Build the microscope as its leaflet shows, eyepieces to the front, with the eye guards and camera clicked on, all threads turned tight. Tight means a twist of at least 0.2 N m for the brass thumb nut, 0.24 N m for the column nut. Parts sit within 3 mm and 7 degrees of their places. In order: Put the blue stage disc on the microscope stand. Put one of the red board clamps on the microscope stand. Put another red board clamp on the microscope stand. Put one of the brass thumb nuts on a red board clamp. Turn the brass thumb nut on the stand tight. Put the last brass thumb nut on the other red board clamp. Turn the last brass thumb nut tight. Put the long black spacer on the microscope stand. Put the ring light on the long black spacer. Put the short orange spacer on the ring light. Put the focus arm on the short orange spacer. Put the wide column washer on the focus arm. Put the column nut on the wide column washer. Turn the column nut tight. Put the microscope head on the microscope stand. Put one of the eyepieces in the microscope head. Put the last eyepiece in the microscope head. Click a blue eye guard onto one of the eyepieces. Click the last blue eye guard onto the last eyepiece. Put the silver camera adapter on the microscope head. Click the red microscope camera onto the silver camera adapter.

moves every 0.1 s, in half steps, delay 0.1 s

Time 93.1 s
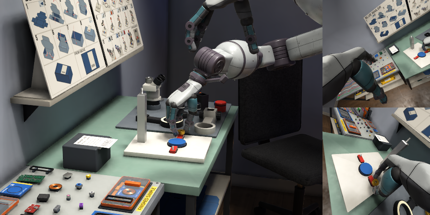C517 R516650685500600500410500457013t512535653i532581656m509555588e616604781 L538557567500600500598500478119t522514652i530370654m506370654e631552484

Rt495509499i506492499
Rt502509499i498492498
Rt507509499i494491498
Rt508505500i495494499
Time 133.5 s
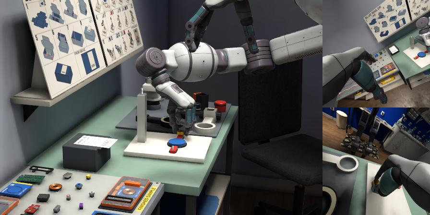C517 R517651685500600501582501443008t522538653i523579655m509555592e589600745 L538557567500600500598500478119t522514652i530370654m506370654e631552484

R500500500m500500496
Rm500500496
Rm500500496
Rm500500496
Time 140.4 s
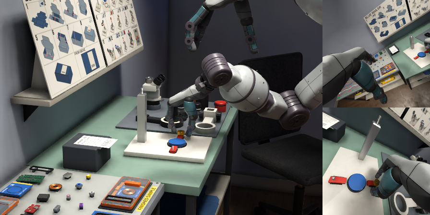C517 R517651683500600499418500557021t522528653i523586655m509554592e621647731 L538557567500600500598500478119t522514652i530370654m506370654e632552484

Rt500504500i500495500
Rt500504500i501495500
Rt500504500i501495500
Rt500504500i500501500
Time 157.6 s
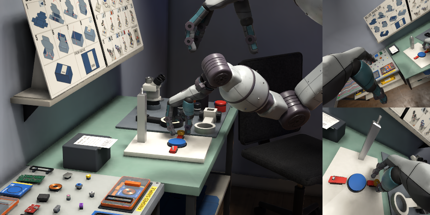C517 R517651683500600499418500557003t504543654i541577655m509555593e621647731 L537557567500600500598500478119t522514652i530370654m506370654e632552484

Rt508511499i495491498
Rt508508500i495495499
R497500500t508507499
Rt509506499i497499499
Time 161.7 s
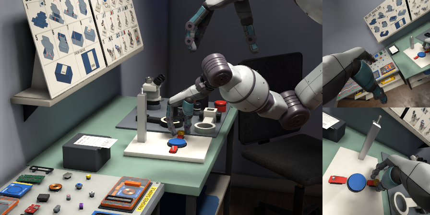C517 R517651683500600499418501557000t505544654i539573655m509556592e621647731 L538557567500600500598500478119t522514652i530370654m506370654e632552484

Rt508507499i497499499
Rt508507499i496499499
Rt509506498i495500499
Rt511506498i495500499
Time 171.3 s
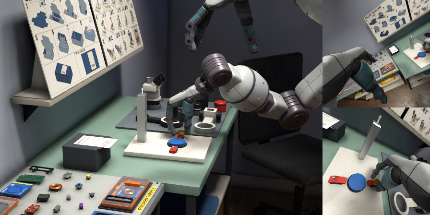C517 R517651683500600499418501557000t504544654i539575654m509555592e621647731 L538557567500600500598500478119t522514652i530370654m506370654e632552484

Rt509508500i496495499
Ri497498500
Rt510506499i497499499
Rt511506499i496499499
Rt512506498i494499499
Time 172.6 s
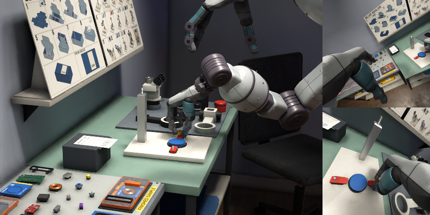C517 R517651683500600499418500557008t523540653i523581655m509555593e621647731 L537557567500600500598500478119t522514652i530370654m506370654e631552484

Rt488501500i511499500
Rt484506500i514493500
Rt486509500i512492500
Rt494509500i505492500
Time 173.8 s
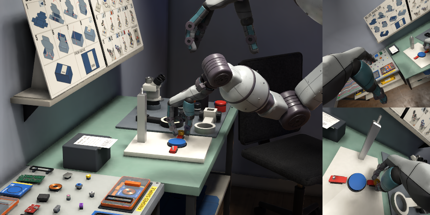C517 R517651683500600499418501557001t510543654i534573654m509555593e621647731 L538557567500600500598500478119t522514652i530370654m506370654e632552484

Rt511507498i493499499
Rt511507498i494498499
Rt508508498i495497499
Rt502498500i496504501
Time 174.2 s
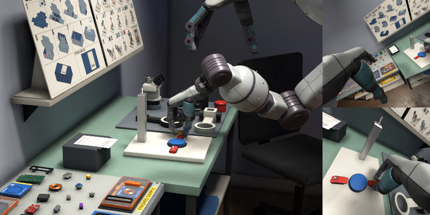C517 R517651682500600499418501557003t521543654i527576654m509555593e621647731 L537557567500600500598500479119t522514652i530370654m506370654e632552484

Rt500495500i497507501
Rt499493500i499508500
Rt496496500i502504500
Rt490500500i508501500
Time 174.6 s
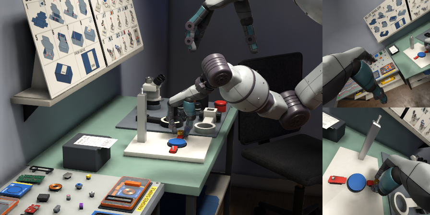C517 R517651683500600499418500557012t522537654i524584655m509555593e621647731 L538557567500600500598500478119t522514652i530370654m506370654e631552484

Rt485505500i513496500
Rt485509500i514492500
Rt491509499i509492499
Rt500509499i502492499
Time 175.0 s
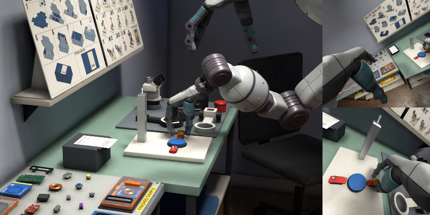C517 R517651683500600499418500557005t505542654i539579655m509555593e621647731 L537557567500600500598500478119t522514652i530370654m506370654e632552484

Rt506510499i496491498
Rt509511499i495491498
Rt509508500i496496499
Rt509507500i497499500
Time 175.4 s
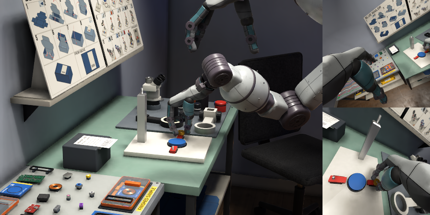C517 R517651683500600499418501557000t505545654i537571654m509555593e621647731 L538557567500600500598500478119t522514652i530370654m506370654e632552484

Rt509506499i496499499
Rt511506499i495499499
Rt512506498i494499499
Rt512506498i494499499
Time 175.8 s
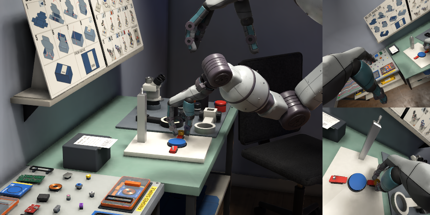C517 R517651682500600499418501557001t510543654i532574654m509555593e621647731 L538557567500600500598500479119t522514652i530370654m506370654e632552484

Rt512507498i494498499
Rt511508498i495497499
hold
Rt501497499i497506500
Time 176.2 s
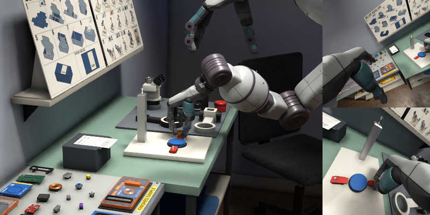C517 R516651682500600499417501556002t522543654i526577654m509555593e621647731 L537557567500600500598500479119t522514652i530370654m506370654e632552484

Rt499493500i498508501
Rt497493500i499508500
Rt492497500i505503500
Rt486502500i512498500
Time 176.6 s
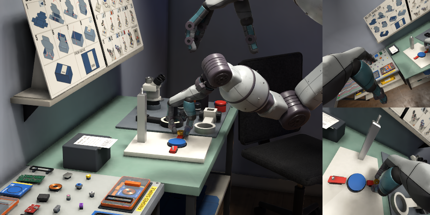C517 R517651683500600499418500557012t521537653i524585655m509555593e621647731 L538557567500600500598500478119t522514652i530370654m506370654e631552484

Rt484507500i515493500
Rt488509500i511491500
Rt496509499i504492499
Rt504510500i498492499
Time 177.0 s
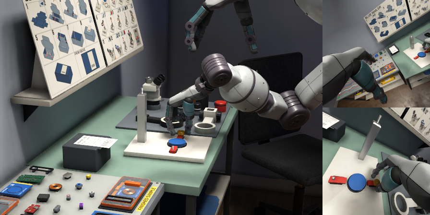C517 R517651683500600499418500557003t503543654i540577655m509555593e621647731 L537557567500600500598500478119t522514652i530370654m506370654e632552484

Rt508511499i495491498
Rt509508500i496495499
Ri497498499
Rt509506499i497499499
Rt510506499i496499499
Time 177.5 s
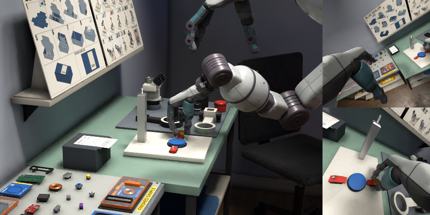C517 R517651683500600499418501557000t506545654i536571654m509555592e621647731 L538557567500600500598500478119t522514652i530370654m506370654e632552484

Rt512505498i495499499
Rt512506498i494499499
Rt511507498i493499499
Rt511508498i494498499
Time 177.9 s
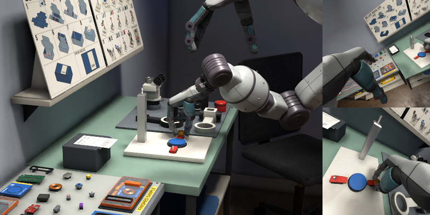C517 R517651682500600499418501557002t513542654i531575654m509555593e621647731 L538557567500600500598500479119t522514652i530370654m506370654e632552484

Rt507507498i495497499
Rt502498500i496505501
Rt500494500i498507501
Rt499493500i499508500
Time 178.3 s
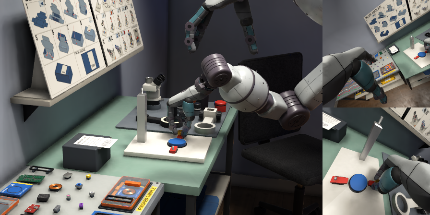C517 R516651682500600499417500556003t523543654i524578655m509555593e621647731 L537557567500600500598500479119t522514652i530370654m506370654e632552484

Rt495496500i503504500
R500502500t489501500i510500500
Rt484506500i514494500
Rt485509499i513491499
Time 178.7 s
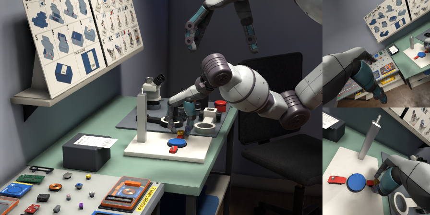C517 R517651683500600499418500557013t519536654i526585655m509555593e621647731 L538557567500600500598500478119t522514652i530370654m506370654e631552484

Rt493509499i507492499
Rt501509499i500492499
Rt507510500i496492499
Rt508510500i495492499
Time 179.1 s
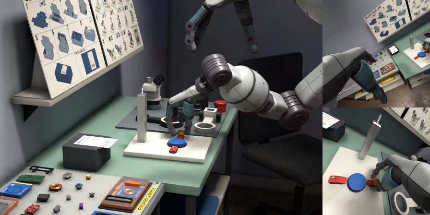C517 R517651683500600499418501557000t504544653i540575654m509555593e621647731 L538557567500600500598500478119t522514652i530370654m506370654e632552484

Rt509507500i497497500
Rt509507499i497499499
Rt509506499i496499499
Rt511506498i495499498
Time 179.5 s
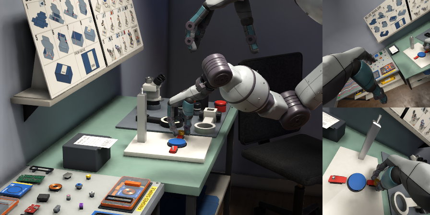C517 R517651683500600499418501557000t506545654i536572654m509555592e621647731 L538557567500600500598500478119t522514652i530370654m506370654e632552484

Rt512506498i494499499
Rt512506498i494499499
Rt511507498i494498499
Rt509508498i495497499
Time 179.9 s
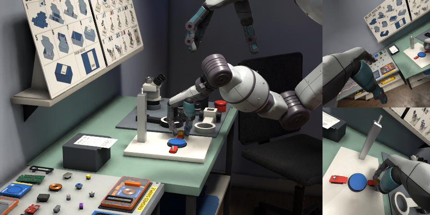C517 R517651682500600499418501557003t515541654i530576654m509555593e621647731 L538557567500600500598500479119t522514652i530370654m506370654e632552484

hold
Rt501496499i497506500
Rt499493499i498509500
Rt496494500i500507500
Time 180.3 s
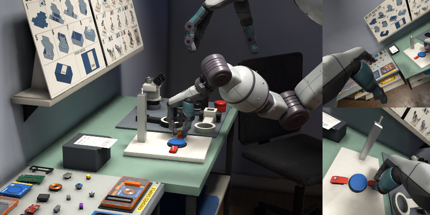C517 R516651682500600499417500556004t523542653i525578654m509555593e621647731 L537557567500600500598499478119t522514652i530370654m506370654e632552484

Rt491498500i507502500
Rt486503500i513496500
Rt484508500i514493500
Rt490509500i510492500
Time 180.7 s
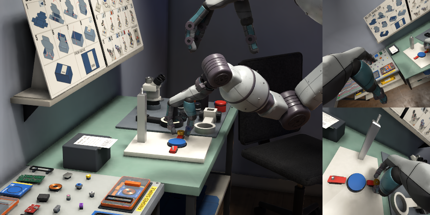C517 R517651683500600499418500557011t514537653i531584655m509555593e621647731 L538557567500600500598500478119t522514652i530370654m506370654e631552484

Rt498509500i503492500
Rt505510500i497491499
Rt508511499i494491498
Rt509508500i496495499
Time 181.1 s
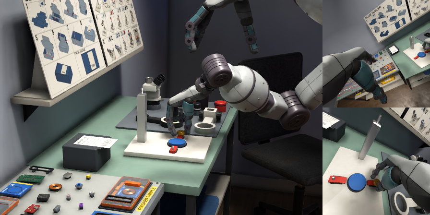C517 R517651683500600499418501557000t504544654i539573654m509555592e621647731 L538557567500600500598500478119t522514652i530370654m506370654e632552484

Rt508507499i497499499
Rt509506499i497499499
Rt510506499i495499499
Rt511506498i494499499
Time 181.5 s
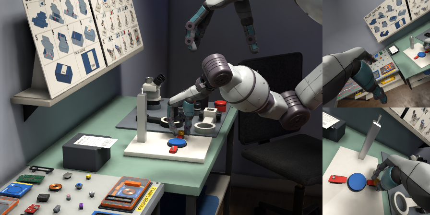C517 R517651683500600499418501557000t507544654i535572654m509555593e621647731 L538557567500600500598500478119t522514652i530370654m506370654e632552484

Rt511506498i494499499
Rt511507498i494498499
Rt511508498i494497499
hold
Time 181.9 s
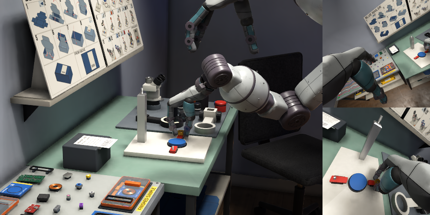C517 R517651682500600499418501557003t517542654i528576654m509555593e621647731 L537557567500600500598500479119t522514652i530370654m506370654e632552484

Rt502498499i497505500
Rt500494499i498508500
Rt498493500i499508500
Rt494497500i504503500
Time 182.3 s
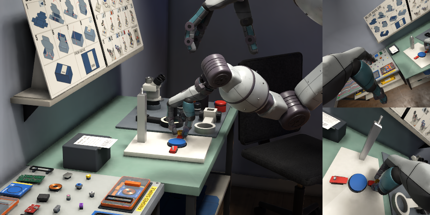C517 R517651683500600499418500557008t523540653i524582655m509555593e621647731 L537557567500600500598500478119t522514652i530370654m506370654e631552484

Rt488502500i511498500
Rt484507500i515494500
Rt486509500i513492500
Rt494509500i505492500
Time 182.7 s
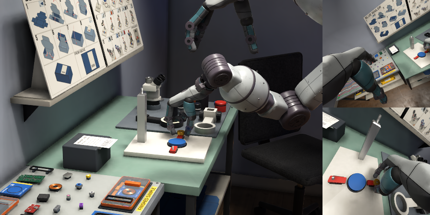C517 R517651683500600499418500557009t510539654i535582655m509555593e621647731 L537557567500600500598500478119t522514652i530370654m506370654e632552484

Rt503509499i499492499
Rt508510499i495491498
Rt509508500i495494499
Rt509507500
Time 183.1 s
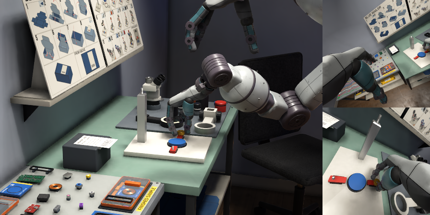C517 R517651683500600499418501557000t505546654i538571654m509555593e621647731 L538557567500600500598500478119t522514652i530370654m506370654e632552484

Rt509506499i497498499
Rt510506499i496499499
Rt512506498i495499498
Rt513506498i494499498
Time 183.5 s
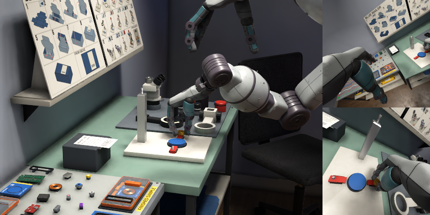C517 R517651683500600499418501557000t507544654i535573654m509555593e621647731 L538557567500600500598500478119t522514652i530370654m506370654e632552484

Rt512507498i494499499
Rt511507498i494498499
Rt508508498i494497499
Rt502498500i495504501
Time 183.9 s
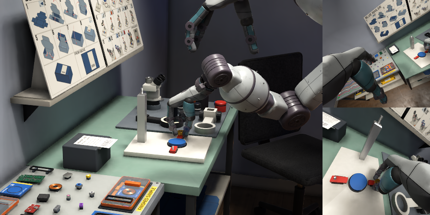C517 R517651682500600499418501557003t520542654i528577654m509555593e621647731 L537557567500600500598500479119t522514652i530370654m506370654e632552484

Rt500495500i497506501
Rt499494499i499507500
Rt497496500i503504500
Rt491500500i509501500
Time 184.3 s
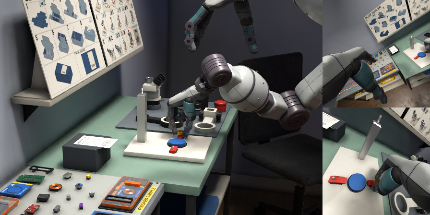C517 R517651683500600499418500557010t522538653i523583655m509555593e621647731 L537557567500600500598500478119t522514652i530370654m506370654e631552484

Rt485505500i514496500
Rt485509500i514492500
Rt491509500i508492500
Rt500509499i501492499
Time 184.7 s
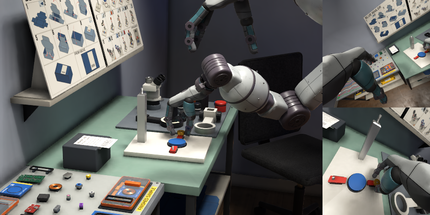C517 R517651683500600499418500557009t509539654i535582655m509555593e621647731 L537557567500600500598500478119t522514652i530370654m506370654e632552484

Rt506510499i496491498
Rt508511499i495491498
Rt508507500i496496499
Rt509506499i497499499
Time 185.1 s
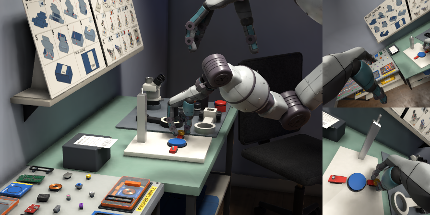C517 R517651683500600499418501557000t505545654i537571654m509555593e621647731 L538557567500600500598500478119t522514652i530370654m506370654e632552484

Rt510506499i497499499
Rt511506499i495499499
Rt512506498i494499499
Rt511506498i493499499
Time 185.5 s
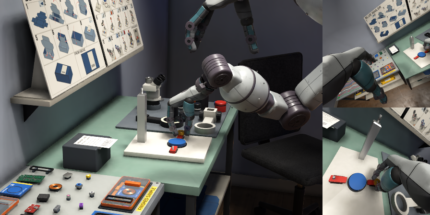C517 R517651683500600499418501557001t510543654i534573654m509555593e621647731 L538557567500600500598500478119t522514652i530370654m506370654e632552484

Rt511507498i494498499
Rt510508498i495497499
hold
Rt501497499i497505500
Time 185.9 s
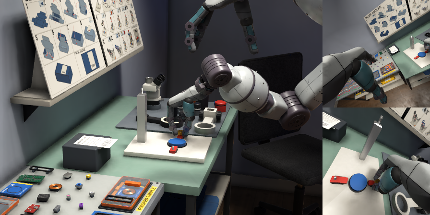C517 R517651682500600499418501557003t521542654i526577654m509555593e621647731 L537557567500600500598500479119t522514652i530370654m506370654e632552484

Rt499493499i498508500
Rt497494500i499507500
Rt492497500i505503500
Rt487503500i512498500
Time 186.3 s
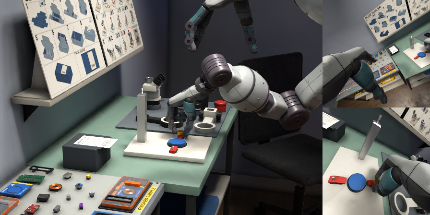C517 R517651683500600499418500557011t522537653i524584654m509555593e621647731 L538557567500600500598500478119t522514652i530370654m506370654e631552484

Rt484507500i515493500
Rt488509500i511491500
Rt496509500i504492500
Rt504510500i498492499
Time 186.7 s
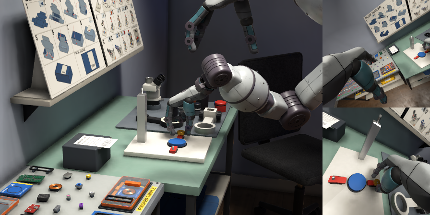C517 R517651683500600499418500557004t504542654i539578655m509555593e621647731 L537557567500600500598500478119t522514652i530370654m506370654e632552484

Rt508511499i495491498
Rt509509500i496495499
Rt509507499i497498499
Rt509506499i497499499
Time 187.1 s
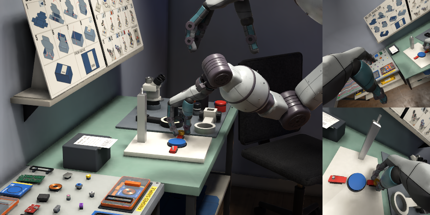C517 R517651683500600499418501557000t506545654i537571654m509556592e621647731 L538557567500600500598500478119t522514652i530370654m506370654e632552484

Rt510506499i496499499
Rt511506498i494499499
Rt511506498i493499499
Rt511507498i493499499
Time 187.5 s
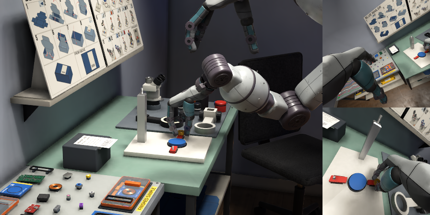C517 R517651682500600499418501557001t511543654i533574654m509555593e621647731 L538557567500600500598500478119t522514652i530370654m506370654e632552484

Rt511508498i494497499
Rt508508497
Rt502498499i497504500
Rt500495500i498507500
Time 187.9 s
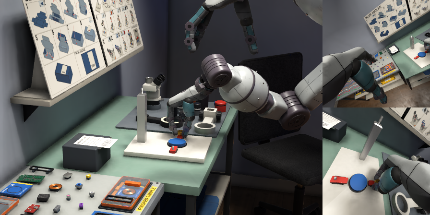C517 R516651682500600499417500556003t522543654i525577655m509555593e621647731 L537557567500600500598500479119t522514652i530370654m506370654e632552484

Rt499493500i499508500
Rt495496500i503504500
Rt489500500i510499500
Rt484506500i514494500
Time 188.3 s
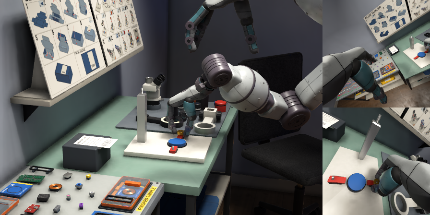C517 R517651683500600499418500557013t521536653i524585655m509555593e621647731 L538557567500600500598500478119t522514652i530370654m506370654e631552484

Rt485509500i513492500
Rt493509500i507492500
R500500500t501509499i500492499
Rt507510499i495491498
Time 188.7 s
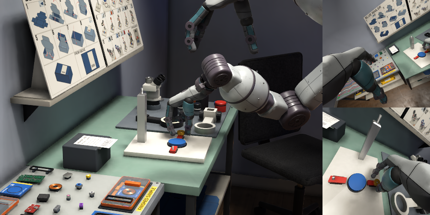C517 R517651683500600499418500557002t503543654i540577655m509555593e621647731 L538557567500600500598500478119t522514652i530370654m506370654e632552484

Rt508511499i495492498
Rt509507500i497497500
Ri497499500
Rt510505499i496499499
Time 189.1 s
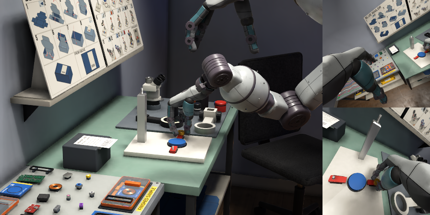C517 R517651683500600499418501557000t505545654i536571654m509555593e621647731 L538557567500600500598500478119t522514652i530370654m506370654e632552484

Rt512505498i495499498
Rt513505498i494499498
Rt512506498i494499499
Rt511507498i494498499
